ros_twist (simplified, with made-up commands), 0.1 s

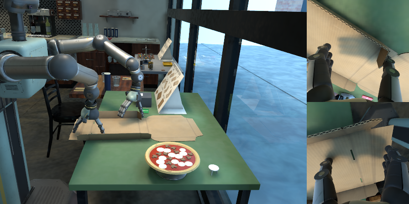R 394 -94 828, -13 14 -98, -99 6 14, 126, tips 0 -76 145, 23 74 147, 0 74 147, -23 74 147. L 618 75 849, -13 -21 -97, 86 46 -22, 126, tips 0 76 145, 23 -74 147, 0 -74 147, -23 -74 147. Base. Camera 655 -1282 1459, 6 93 -36, 100 -5 4

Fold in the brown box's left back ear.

right_twist: {linear: {x: 0.000, y: 0.000, z: 0.000}, angular: {x: 0.00, y: 0.00, z: 0.00}}
right_gripper: {position: 0.118}
right_thumb: {thumb_x: 0.000, thumb_y: 0.009, thumb_z: 0.018}
right_index: {index_x: 0.000, index_y: 0.000, index_z: 0.000}
right_middle: {middle_x: 0.000, middle_y: 0.000, middle_z: 0.000}
right_ring: {ring_x: 0.000, ring_y: 0.000, ring_z: 0.000}
left_twist: {linear: {x: -0.152, y: -0.038, z: 0.002}, angular: {x: 0.05, y: -0.10, z: 0.03}}
left_gripper: {position: 0.126}
left_thumb: {thumb_x: 0.000, thumb_y: 0.000, thumb_z: 0.000}
left_index: {index_x: 0.000, index_y: 0.000, index_z: 0.000}
left_middle: {middle_x: 0.000, middle_y: 0.000, middle_z: 0.000}
left_ring: {ring_x: 0.000, ring_y: 0.000, ring_z: 0.000}
cmd_vel: {linear: {x: 0.000, y: 0.000}, angular: {z: 0.00}}
